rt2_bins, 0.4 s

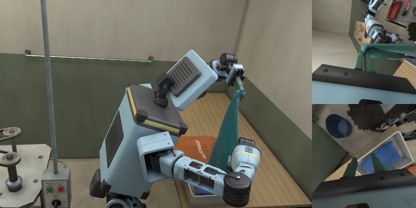R 427 -249 1031, -1 -1 -100, -87 49 1, 42. L 443 -66 1430, -2 -93 -37, 1 37 -93, 4. Base. Camera -261 -1187 1981, 23 85 -47, 97 -20 11

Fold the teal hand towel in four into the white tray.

0 128 128 128 128 128 128 157 128 128 128 128 128 128 255 128 130 128
